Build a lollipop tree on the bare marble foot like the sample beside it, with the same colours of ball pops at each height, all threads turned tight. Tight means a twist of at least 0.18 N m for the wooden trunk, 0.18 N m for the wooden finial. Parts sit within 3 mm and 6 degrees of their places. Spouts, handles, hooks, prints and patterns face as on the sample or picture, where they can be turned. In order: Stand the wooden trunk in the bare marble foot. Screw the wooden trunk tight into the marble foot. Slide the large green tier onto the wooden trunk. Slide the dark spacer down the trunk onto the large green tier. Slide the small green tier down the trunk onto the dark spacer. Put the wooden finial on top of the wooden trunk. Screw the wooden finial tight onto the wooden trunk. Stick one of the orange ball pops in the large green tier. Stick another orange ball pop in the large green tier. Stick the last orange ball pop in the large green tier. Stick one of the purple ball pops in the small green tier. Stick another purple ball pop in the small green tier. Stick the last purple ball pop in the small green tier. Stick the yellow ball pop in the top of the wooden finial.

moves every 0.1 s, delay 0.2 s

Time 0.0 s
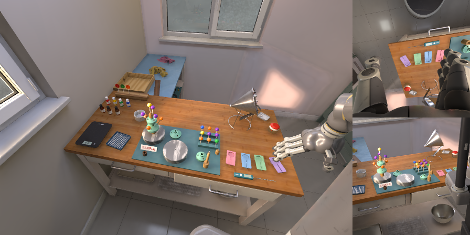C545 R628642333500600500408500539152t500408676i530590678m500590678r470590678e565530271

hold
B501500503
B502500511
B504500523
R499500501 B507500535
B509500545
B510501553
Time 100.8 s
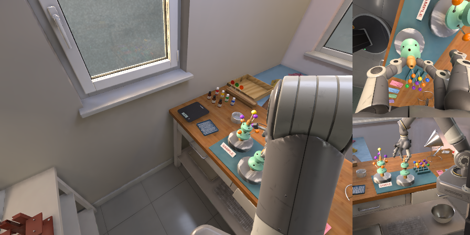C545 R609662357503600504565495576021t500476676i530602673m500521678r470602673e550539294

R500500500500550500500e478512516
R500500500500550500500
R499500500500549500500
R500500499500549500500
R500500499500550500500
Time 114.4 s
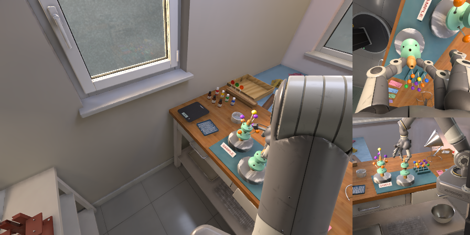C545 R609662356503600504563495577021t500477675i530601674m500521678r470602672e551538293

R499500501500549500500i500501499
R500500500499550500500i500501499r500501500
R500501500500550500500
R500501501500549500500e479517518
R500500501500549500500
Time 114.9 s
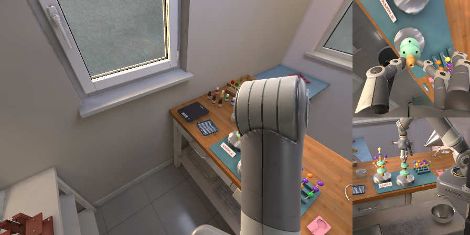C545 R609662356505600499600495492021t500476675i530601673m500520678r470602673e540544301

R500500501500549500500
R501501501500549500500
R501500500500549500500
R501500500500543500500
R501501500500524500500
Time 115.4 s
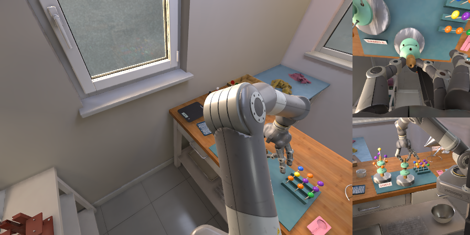C545 R609662357503600496551495414021t500476675i530601672m500520678r470602673e530554311

hold
hold
hold
Rt500507498i500503499m500490497r500502498
Rt500516494i500505498m500477490r500504497
Rt500526489i500502499m500463481r500502499
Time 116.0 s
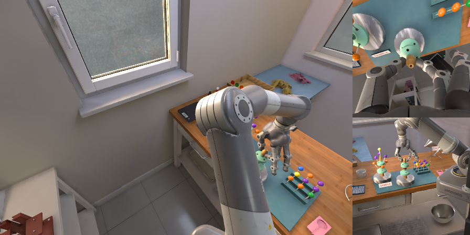C545 R609662357501600496523495403021t500476675i530601672m500520678r470602673e527559314

R501500500499504500500t500529486i500496502m500458476r500497502
R501500500499523500500i500493504r500493504
R501500499500540500500t500529487i500493504e489523514
R501499499500530500500i500494503r500495502
R501499499500511500500r500496502
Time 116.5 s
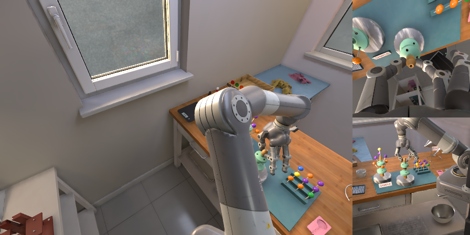C545 R609662357500600495509495401018t500477675i530601673m500518677r470602673e526562316

hold
hold
R501500499500513500500
R501500499500523500500
R501499499500517500500
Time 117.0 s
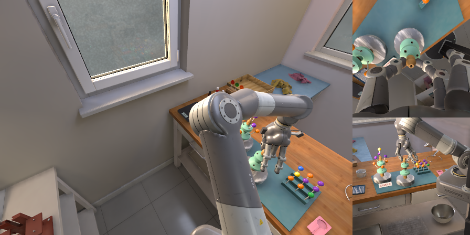C545 R609662357499600495483495402018t500477675i530596676m500518677r470596676e524566319

R502499498
hold
hold
Rt500522491i500499500m500468484r500499500
Rt500507498m500488496r500499500
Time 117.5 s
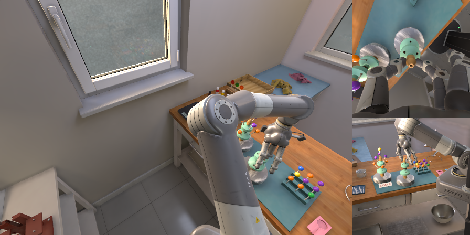C545 R609662357498600496462495408017t500478675i530596676m500518677r470595676e523569320

Rt500499500i500501500m500501500r500501500
R502500498t500498500i500501500m500502500r500501500
Rt500497500m500503500
Rt500497500m500504500
Rt500495500i500514492m500507500r500514492
Rt500494500i500517491r500517490
Rt500497500i500517490m500504500r500517490
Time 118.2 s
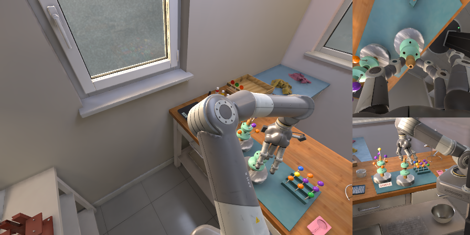C545 R609662356498600496461495408025t500473676i530596676m500522678r470596676e523569321

R500500500500499500500t500501500i500515489m500501500r500516489
R500500500500497500500i500512490r500513490
R501500500500495500500t500505500i500510492m500496500r500510492
R501500500500495500500i500506495
R501499500500496500500t500504500m500496500
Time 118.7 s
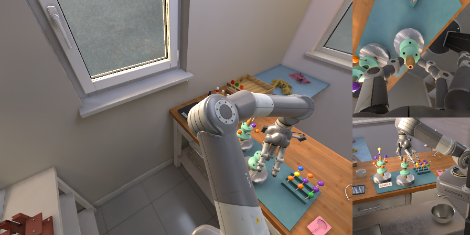C545 R609662356498600495463495407034t500470676i530619662m500527678r470620661e523569321

Rt500504500m500496500
Rt500505500m500496500
Rt500499500m500496500
Rt500499500m500496500
R500500499t500503499m500498499
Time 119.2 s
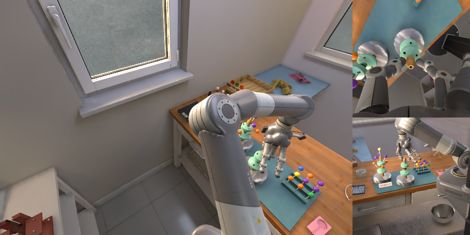C545 R609662356498600495469495405024t500475676i530624657m500522678r470624658e523568320

R500500499500503500500t500516495i500496504m500481493r500498501
R500500500500513500500t500527489i500493506m500467483r500495504
R500500500500522500500t500531486i500493506m500459477r500492507
R500500500500526500500t500529486i500492506m500461477r500493506
R500499499500524500500t500528487i500492506m500461479r500494504
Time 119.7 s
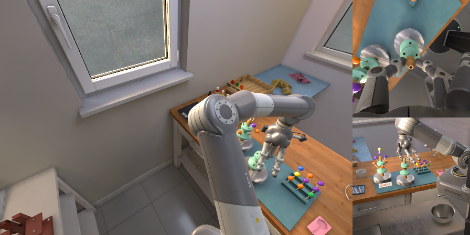C545 R609662356498600496456495410018t500477676i530620661m500519677r470617663e523569321

R500499499500513500500t500529487i500492506m500459477r500494504
R500499499500504500500i500492505
Ri500492505
Rt500529486i500492505r500503498
R500499499500503500500i500492505
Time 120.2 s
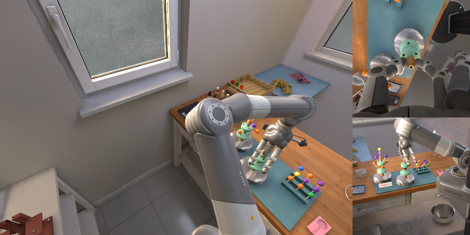C545 R609662356497600496434495425018t500477675i530609669m500519677r470605672e521574323

R500499499500511500500i500493504
R500499499500516500500
R500499499500511500500
hold
Ri500498501r500503498
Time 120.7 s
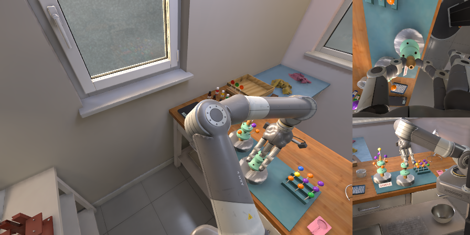C545 R609662356496600497424495436018t500477675i530599675m500519677r470605672e521576324

hold
Rt500520492i500499500m500472487r500502499
Rt500505499i500501500m500493498r500501500
Rt500499500m500501500
Rt500498500m500502500r500499501
R500500500t500497500m500503500
Rt500496500i500503498m500505500r500502498
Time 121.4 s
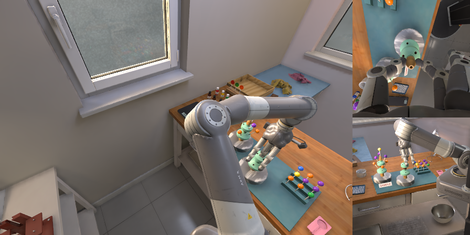C545 R609662356496600497423495436021t500476676i530599675m500520678r470606672e520577324

Rt500495500i500511493m500506500r500511493
Rt500497500i500513492r500511492
Ri500515490r500514490
Rt500495500i500514490m500506500r500511491
R500501500t500487500i500512491m500514500r500509493
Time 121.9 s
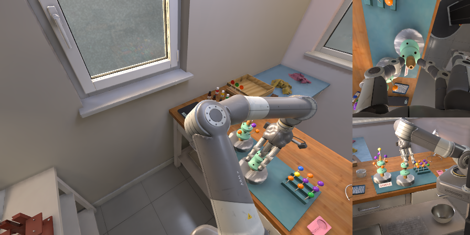C545 R609662356496600497423495437032t500471676i530607670m500526678r470612667e520577325

R500502500t500481500i500509493m500519500
R500503500r500505496
R500503500
R500504500
R500505500i500501499
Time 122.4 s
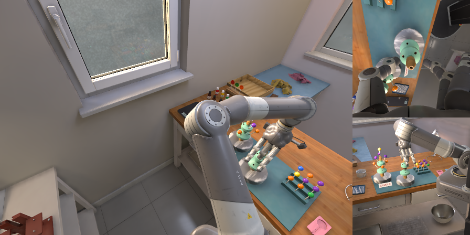C545 R609663356496600497423495437064t500456676i530623659m500543678r470622659e520577325

R500505500
R500505500
R500506500
R500508500
R500509500
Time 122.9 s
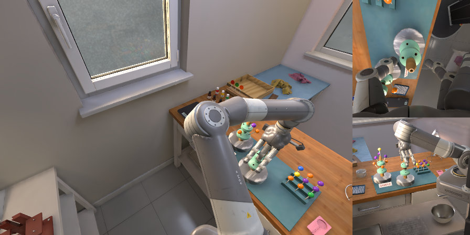C545 R609665357496600497423495437072t500451676i530625657m500546678r470625657e520579326

R500510500
R500511500
R500510500t500501500m500498500
R500507500t500503500i500496503m500496500r500497503
R499505500t500501500i500499500m500499500r500499500
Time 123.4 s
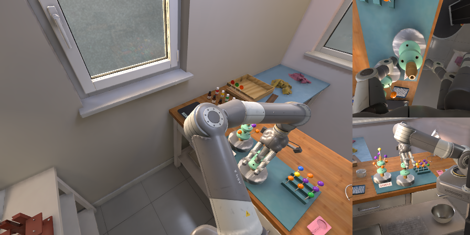C545 R609671357496600497423495437072t500451676i530625657m500547678r470625657e520582327

Rt500501500i500501499r500500499
Rr500502498
Rt500502500m500499500
Rt500505500m500495501r500501500
hold
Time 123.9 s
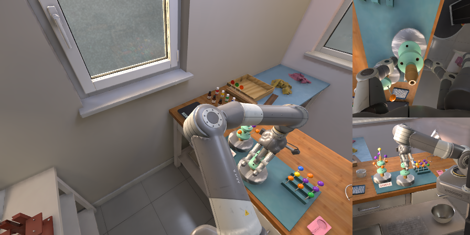C545 R609673357496600497423495437069t500453676i530625657m500545678r470625656e520583327

Rt500505500m500495500
Rt500499500m500495500
Rt500501500m500499500
Rt500503499i500497503m500496499r500498502
Ri500494505r500496503
Ri500493506r500495504
Ri500494505r500496503
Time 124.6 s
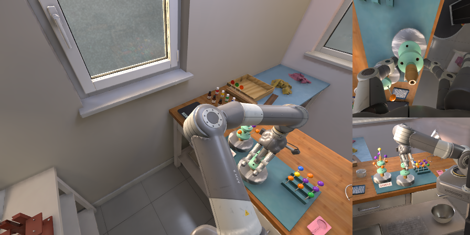C545 R609673357496600497423495437062t500455676i530625657m500540678r470625657e520583327

Ri500494505r500494505
Rr500494505
R500499500500498500500
R500499500500496500500
R500500500500494500500
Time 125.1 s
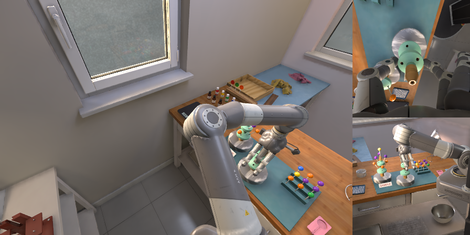C545 R609673357496600497423495437061t500455676i530615665m500540678r470617664e520583327

R500500500500494500500
R500500499500496500500
hold
hold
hold
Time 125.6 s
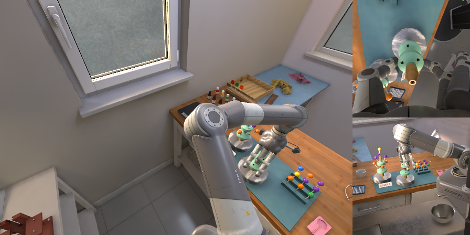C545 R609673357496600497428495430060t500456676i530614666m500539678r470614666e521582327

R500499500500499500500t500506500i500499500m500493499r500499500
R500500500500497500500i500496503m500492499r500496503
R500500500500495500500t500507500i500493504m500491499r500493505
R500499500500494500500t500507499i500492505r500492505
R500500500500494500500i500492505
Ri500492505r500496503
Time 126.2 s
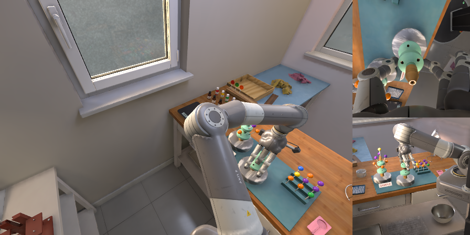C545 R609673357497600496431495428059t500456676i530611668m500539678r470611668e521581327

Ri500493504r500494503
hold
Rr500500499
Rt500505499m500493499r500501499
R500500500500499500500t500502500i500501500m500498500
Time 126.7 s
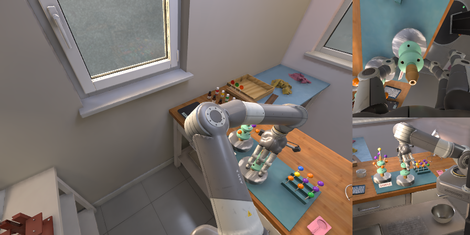C545 R609673357497600496435495424059t500457676i530600674m500539678r470600674e521580326

Rt500499500m500501500
Rt500498500m500502500r500500501
Rt500496500m500503500
Rt500495500m500504500
Rt500495500i500511493m500506500r500510493
Rt500498500i500512492r500515489
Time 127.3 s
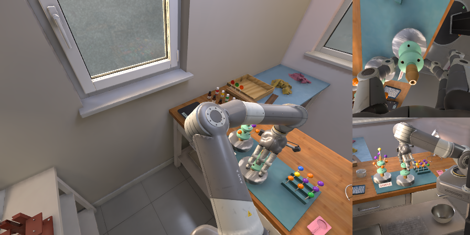C545 R609673357497600496435495424063t500455676i530600675m500541678r470603673e521580326

Rt500499500i500513491m500503500r500513491
R500499499i500513490r500514490
R500495500i500513490r500509493
R500489500i500510492r500507494
R500480500
